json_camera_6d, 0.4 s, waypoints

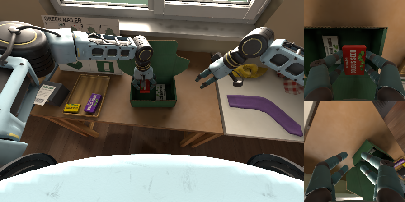R 229 -88 546, -29 34 89, -80 42 -42, 30, tips 19 -23 131, 19 23 131, -19 23 131, -19 -22 131. L -36 -82 636, 0 47 88, -100 0 0, 45, tips 19 30 131, 19 -31 131, -19 -31 131, -19 31 131. Base. Head 0 62. Camera 1412, 0 -47 -88
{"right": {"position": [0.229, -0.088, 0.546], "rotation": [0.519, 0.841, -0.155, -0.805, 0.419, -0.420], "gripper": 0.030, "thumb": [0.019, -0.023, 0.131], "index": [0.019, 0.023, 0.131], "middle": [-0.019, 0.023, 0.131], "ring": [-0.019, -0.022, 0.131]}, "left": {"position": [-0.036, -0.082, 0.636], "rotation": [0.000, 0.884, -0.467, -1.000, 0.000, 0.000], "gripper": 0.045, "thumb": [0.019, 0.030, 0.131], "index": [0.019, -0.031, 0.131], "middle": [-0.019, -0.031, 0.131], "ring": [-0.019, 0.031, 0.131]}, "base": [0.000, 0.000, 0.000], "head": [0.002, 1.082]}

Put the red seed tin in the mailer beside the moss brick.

{"right": {"position": [0.228, -0.088, 0.546], "rotation": [0.517, 0.840, -0.164, -0.807, 0.414, -0.421], "gripper": 0.029, "thumb": [0.018, -0.022, 0.131], "index": [0.019, 0.023, 0.130], "middle": [-0.019, 0.022, 0.130], "ring": [-0.019, -0.022, 0.131]}, "left": {"position": [-0.038, -0.063, 0.688], "rotation": [0.001, 0.884, -0.467, -1.000, 0.000, -0.001], "gripper": 0.030, "thumb": [0.019, 0.024, 0.130], "index": [0.019, -0.020, 0.129], "middle": [-0.019, -0.019, 0.129], "ring": [-0.019, 0.020, 0.129]}, "base": [0.000, 0.000, 0.000], "head": [0.000, 1.081]}
